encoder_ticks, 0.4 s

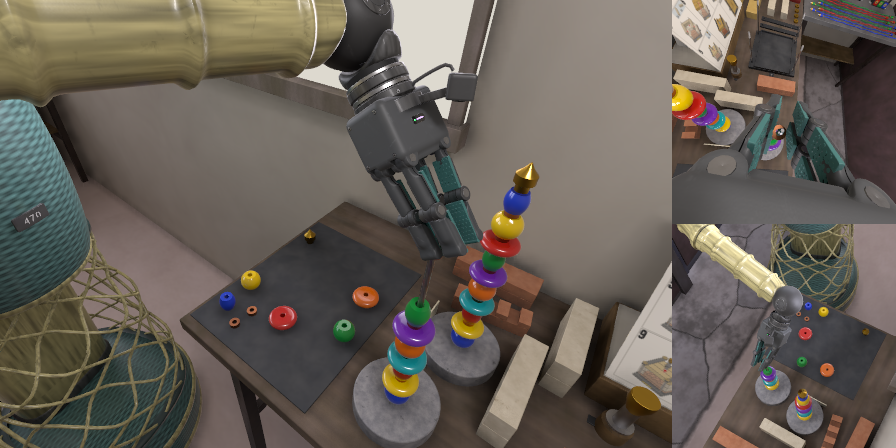R joints 122 17 71 83 80 84 -91, 913 -15 367, 59 -30 -75, -44 -90 1, 18. Torso joints 557. Camera 895 -329 605, -24 75 -61, 94 33 3
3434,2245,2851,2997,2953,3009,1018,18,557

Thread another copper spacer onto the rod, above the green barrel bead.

3404,2250,2823,3035,2921,2979,1069,13,557
